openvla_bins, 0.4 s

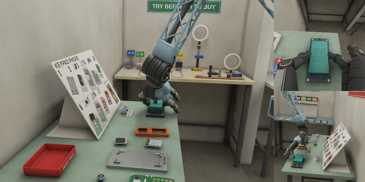R 89 55 1079, 7 49 87, 99 6 -11, 51, tips 0 -38 175, 30 97 175, 0 36 178, -30 97 175. Camera 387, 2 -96 -27

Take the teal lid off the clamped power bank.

128 115 124 128 128 128 60 128 128 128 128 128 128 128 128 128 128 128 128
